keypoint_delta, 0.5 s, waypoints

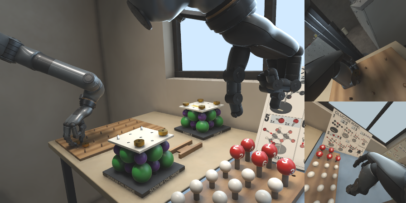R 162 85 332, 0 100 0, 97 0 22, 40, tips 17 8 124, 27 84 125, 6 44 75, -13 40 67. L -320 303 808, 0 100 0, 60 0 80, 19, tips 17 -30 123, 25 -67 125, 6 -65 124, -13 -40 62. Base. Camera 329, -2 20 98, 100 8 0

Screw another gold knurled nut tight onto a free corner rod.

R500500500504500501496500499t500500500i500500500m500500500r500500500 L500500500491500488509500512t501492498i500504499m500504499r500499496 B500500500
